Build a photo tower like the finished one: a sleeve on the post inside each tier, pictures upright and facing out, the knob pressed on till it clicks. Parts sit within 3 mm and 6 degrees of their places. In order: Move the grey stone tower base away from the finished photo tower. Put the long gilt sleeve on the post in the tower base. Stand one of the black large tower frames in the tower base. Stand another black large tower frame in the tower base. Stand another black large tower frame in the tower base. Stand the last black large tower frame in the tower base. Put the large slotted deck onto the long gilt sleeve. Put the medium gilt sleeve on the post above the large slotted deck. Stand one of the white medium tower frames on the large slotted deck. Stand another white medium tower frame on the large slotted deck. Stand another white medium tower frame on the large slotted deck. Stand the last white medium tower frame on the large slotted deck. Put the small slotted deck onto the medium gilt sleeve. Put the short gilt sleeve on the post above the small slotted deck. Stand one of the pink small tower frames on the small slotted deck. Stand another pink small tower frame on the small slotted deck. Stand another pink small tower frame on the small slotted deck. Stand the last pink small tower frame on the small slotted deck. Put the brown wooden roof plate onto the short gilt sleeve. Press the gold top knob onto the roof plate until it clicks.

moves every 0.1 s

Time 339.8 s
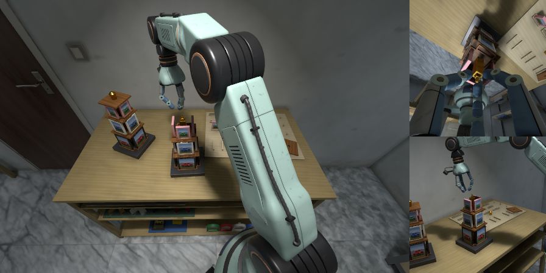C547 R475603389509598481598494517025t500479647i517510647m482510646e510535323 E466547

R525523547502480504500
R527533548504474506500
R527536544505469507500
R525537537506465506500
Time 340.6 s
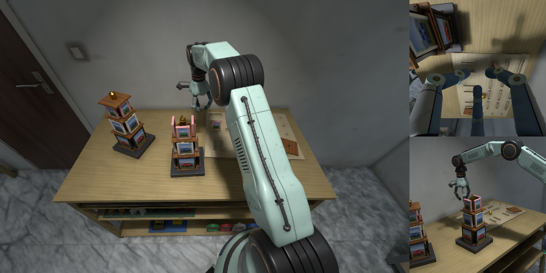C547 R497634421503600499544499590032t500476647i521512647m479512646e518550339 E466547

R534542529507468501500
R535543530506473501500
R535543531505479500500
R531541528504485500500
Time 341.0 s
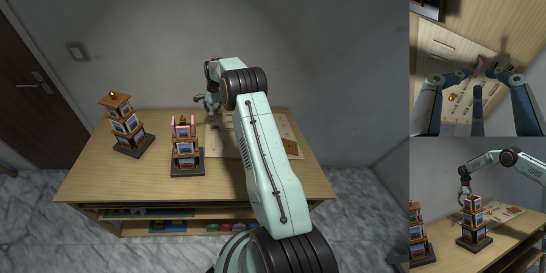C547 R512653435501600507508493599032t500476647i521512647m479512646e525561347 E466547

R525536522502491500500
R515530513502495499500
R507525506
R503514503
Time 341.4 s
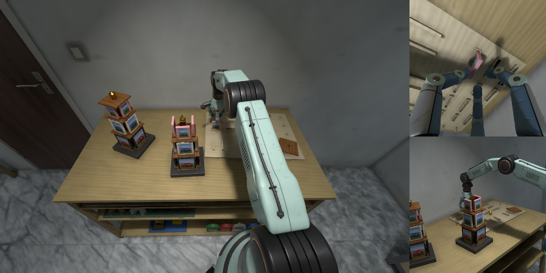C547 R518664440501600509502491600032t500476647i521512647m479512646e528572353 E466547

R501505501
R500502500
hold
hold
hold
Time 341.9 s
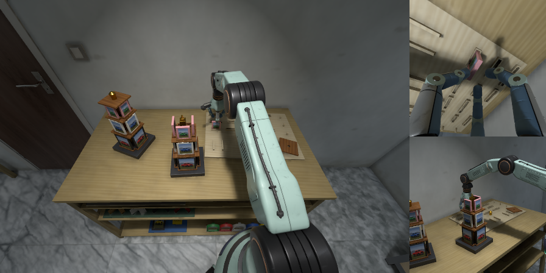C547 R518665440501600510502490600032t500476647i521512647m479512646e528573353 E466547

R500506500500501500500t500505500i496498500m504498500
R499513500500502500500
R499517501t500505500i496497500m504498500
R500515501t500505500i495497500m504498500
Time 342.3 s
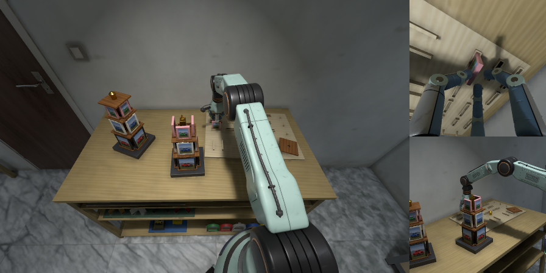C547 R518670440501600510503490599024t500481647i517510647m483510646e528576354 E466547

R500509500t500505500m504498500
R500502500t500505500i495498500m504498500
Rt500505500i495497500m504498500
Rt500500499i495497500m504497500
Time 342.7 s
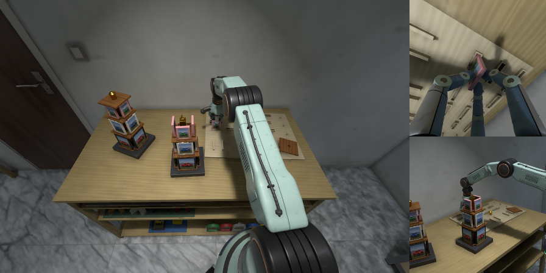C547 R518672440501600509503490599015t500485647i513508647m486509647e528577354 E466547

R500500500t500499500i500499500m505497500
Ri501500499m505496499
Rm505496499
R500499500m505496499
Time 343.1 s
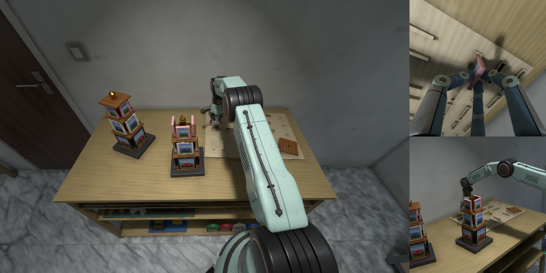C547 R518672440501600510503490599012t500483647i512507647m490506647e528577354 E466547

R500495500m505496499
R500490500t500505498i497498499m503497498
R500483500t500511495i489493494m510493493
R500480499t500517491i482490489m516489487
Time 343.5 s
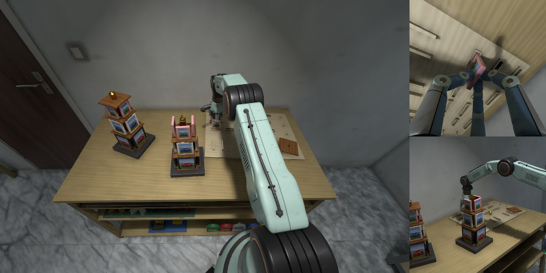C547 R518668440501600510503490599008t500484647i510506646m494505646e528574353 E466547

R500486499t500518490i483490488m518488486
R500493500i487491492m516487488
Rt500517491i486491490m515487488
hold
